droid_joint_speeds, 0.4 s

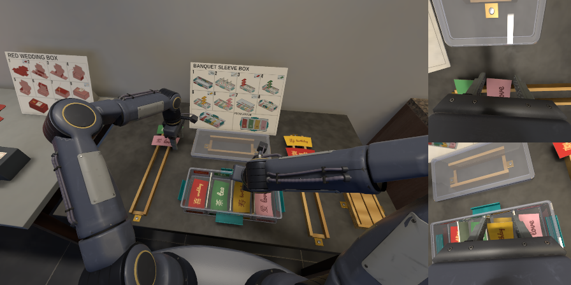R joints -18 25 18 130 -80 36 106, 397 -53 80, 48 7 -87, -8 -99 -12, 58. L joints 20 50 31 75 -47 68 -73, 572 243 30, 0 0 -100, -99 11 0, 63. Torso joints 444. Base. Camera 50 11 654, 65 9 -76, 13 -99 0

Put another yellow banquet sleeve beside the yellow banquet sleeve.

[-0.01, 0.04, -0.03, 0.01, -0.09, -0.02, 0.09, 0.34, 0.00, 0.01, 0.00, 0.00, 0.00, -0.01, 0.00, 0.50, 0.000, 0.000, 0.000, 0.000]
